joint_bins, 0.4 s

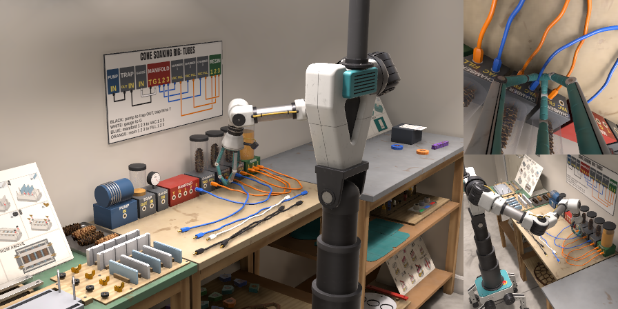R joints 59 42 -73 85 60 -74 -52, 679 -282 882, 20 1 -98, -7 100 0, 3, tips 0 -10 198, 2 -3 199, 6 7 198. Torso joints 476. Base. Camera -891 1451 1634, 64 -72 -26, -75 -66 0

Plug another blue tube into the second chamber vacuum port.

128 128 128 128 128 128 128 20 128 112 135 150 141 142 108 143 141 128 128 128 128
